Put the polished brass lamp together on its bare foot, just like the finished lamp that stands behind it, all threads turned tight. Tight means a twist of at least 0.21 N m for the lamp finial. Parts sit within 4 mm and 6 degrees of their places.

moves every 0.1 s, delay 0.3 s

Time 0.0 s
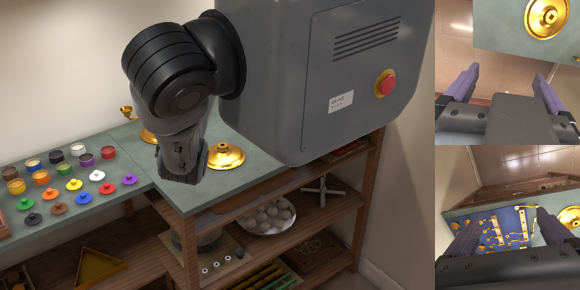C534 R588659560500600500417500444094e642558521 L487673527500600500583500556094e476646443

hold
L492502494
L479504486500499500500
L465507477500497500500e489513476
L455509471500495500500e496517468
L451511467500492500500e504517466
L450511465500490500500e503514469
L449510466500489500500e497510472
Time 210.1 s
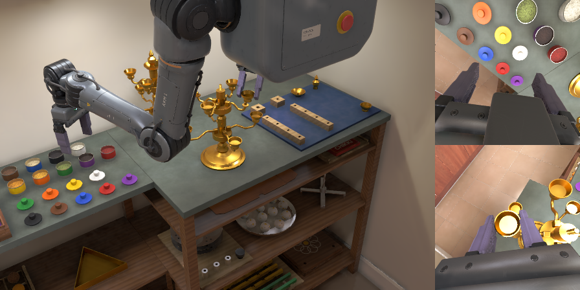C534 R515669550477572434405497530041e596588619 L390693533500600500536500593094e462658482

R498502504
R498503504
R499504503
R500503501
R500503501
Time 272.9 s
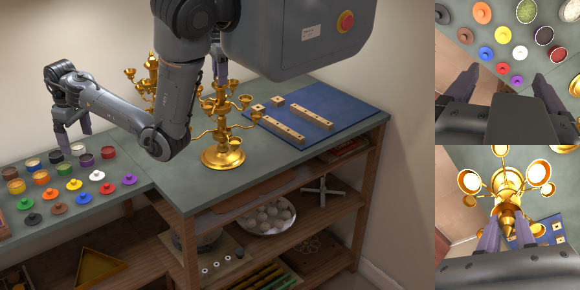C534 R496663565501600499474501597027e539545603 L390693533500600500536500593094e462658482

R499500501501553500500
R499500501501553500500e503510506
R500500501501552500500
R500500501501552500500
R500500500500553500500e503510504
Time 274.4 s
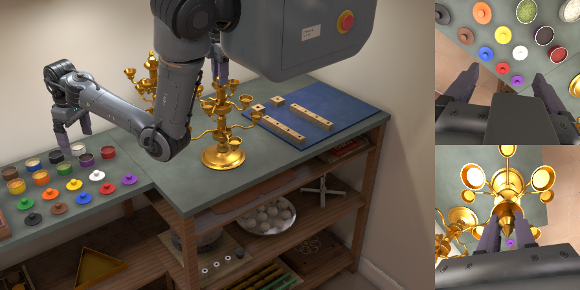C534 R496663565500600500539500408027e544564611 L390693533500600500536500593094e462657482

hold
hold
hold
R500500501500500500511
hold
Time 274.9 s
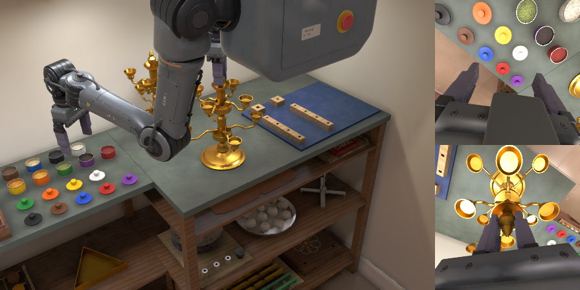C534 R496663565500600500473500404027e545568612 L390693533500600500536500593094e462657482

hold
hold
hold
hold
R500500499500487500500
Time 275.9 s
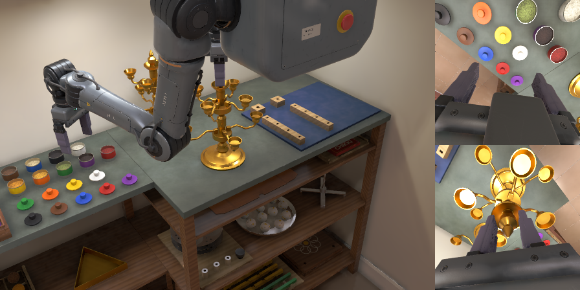C534 R496663565500600500508500400038e544567612 L390693533500600500536500593094e462657482

R500500500500443500500
R500500500500443500500
R500499500500443500500e498489497
R500500501500443500500e497486495
R500500500500443500500
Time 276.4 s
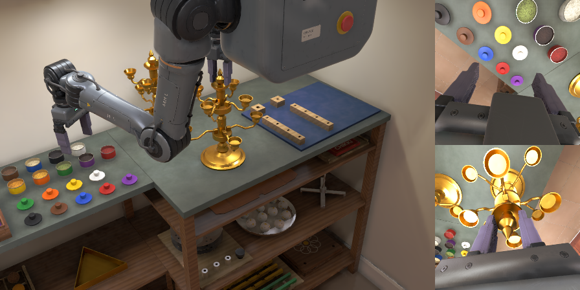C534 R496663565500600500592500460038e543560610 L390693533500600500536500593094e462658482

R500500500500443500500
R500500500499443500500e496487493
R500500500500443500500
R500500500500444500500
R500500500500444500500
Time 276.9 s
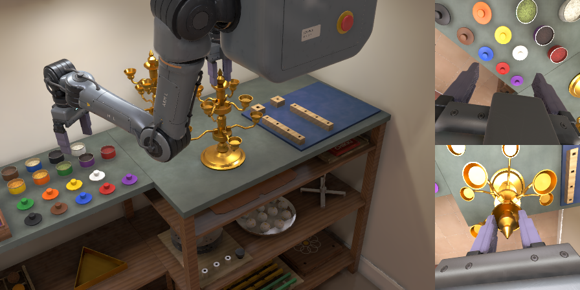C534 R496663565500600500578500563038e541554607 L390693533500600500536500593094e462658482

R500499500500443500500e496487492
R500499500500443500500
R500500500500456500493e496489492
R500500500500479500500
hold
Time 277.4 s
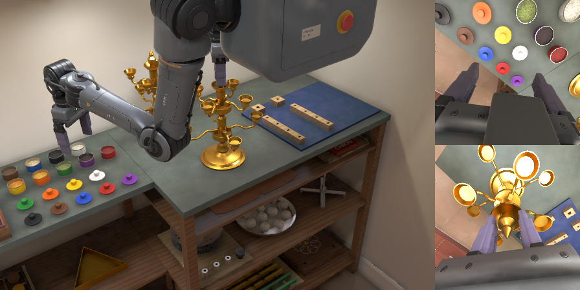C534 R496663565500600500482500598038e539547603 L390693533500600500536500593094e462658482

hold
R500500500500500500493
hold
R500500500500500500493
hold
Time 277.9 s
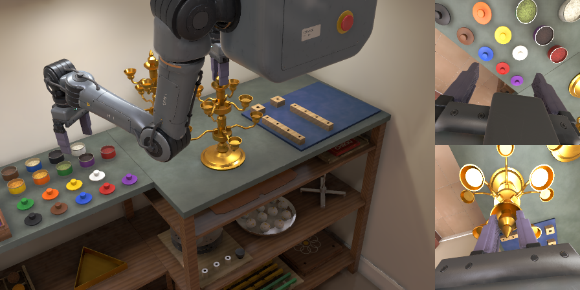C534 R496663565500600500454500589027e538544601 L390693533500600500536500593094e462658482

R500500500500500500493
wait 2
R500500501499510500500
R500500501499523500500
R500500500500537500500
R500501500500549500500e503510506
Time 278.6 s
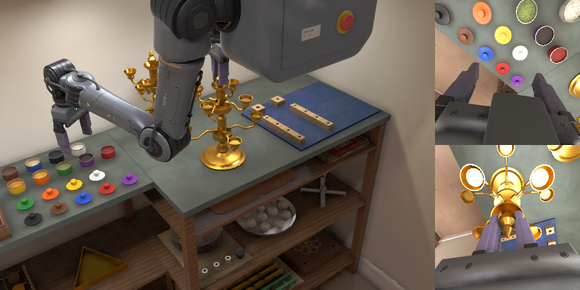C534 R496663565500600500455500590027e538544601 L390693533500600500536500593094e462658482

R500500500500554500500
R500500500500555500500
R499501500500555500500
R499500501500555500500e504511507
R500501501500555501500
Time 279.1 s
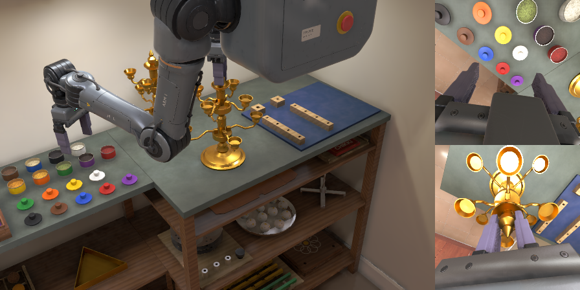C534 R496663565500600500535500593027e540548604 L390693533500600500536500593094e462658482

R500501501500555501500
R500501500500555500500e503511505
R499501500500554500500
R500501500500550500500
R500500501500544500500
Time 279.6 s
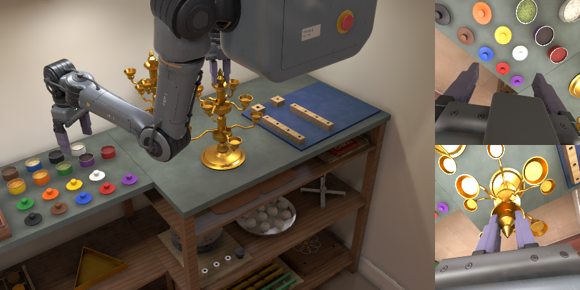C534 R496663565500600499599500516027e542556608 L390693533500600500536500593094e462658482

R500500501500537500500e502506502
R500501501500531500500
R500501500501527500500
R500501501501526500500
R500500500500525500500
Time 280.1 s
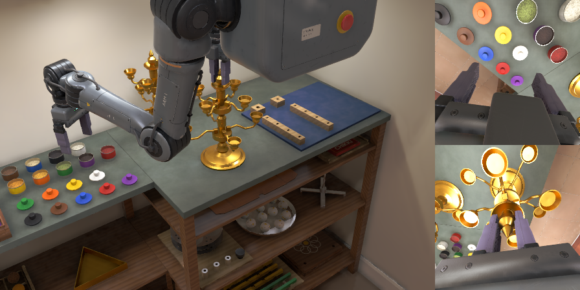C534 R496663565500600499578499438027e544561610 L390693533500600500536500593094e462657482

R499500500500524501500
R499500500500522500500e500501500
R499500501500521500500
R499500501500521500500
R500500501500520500500
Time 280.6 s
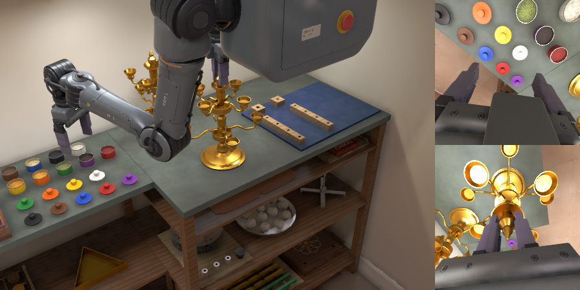C534 R496663565500600500543500410027e544564611 L390693533500600500536500593094e462658482

R499500501501518500500
R499500501501516500500
R499500501500510500500
R500500501500504501500
hold
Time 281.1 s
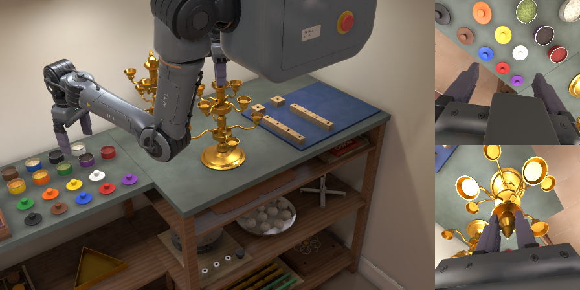C534 R496663565500600500509500400028e544566611 L390693533500600500536500593094e462658482

hold
R500500501500510500500
R500500501500520500500
R499500501500521500500e498500498
R499500501501520500500e496493497
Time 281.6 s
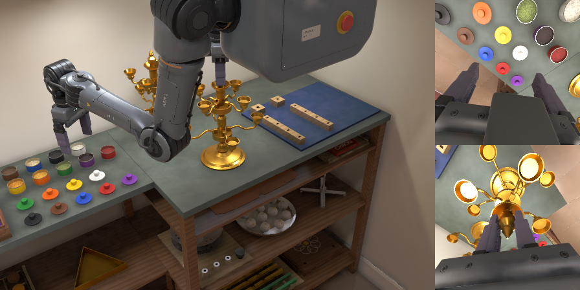C534 R496663565499600500501500400027e545566612 L390693533500600500536500593094e462658482

R499500501501519500500e496490497
R500500501500517500500
R500500501500510500500
R500500501500504500500
hold
